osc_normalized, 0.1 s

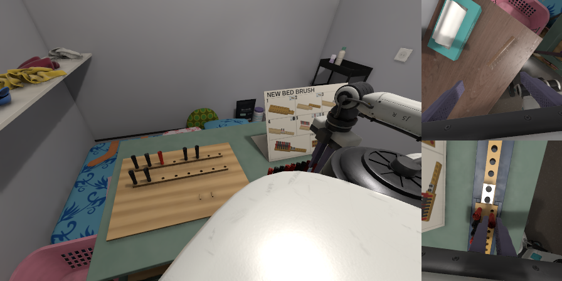R 63 -618 867, 0 0 -100, -76 65 0, 16. L 491 385 1043, 0 0 -100, 0 -100 0, 128. Base. Head -55 38. Camera 119 -71 1308, 45 -65 -62, -82 -57 0

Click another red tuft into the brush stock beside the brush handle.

[-0.012, -0.016, -0.008, 0.000, 0.000, 0.000, 0.91, 0.000, 0.000, 0.000, 0.000, 0.000, 0.000, -1.00, 0.000, 0.000, 0.000, 0.000, 0.000]
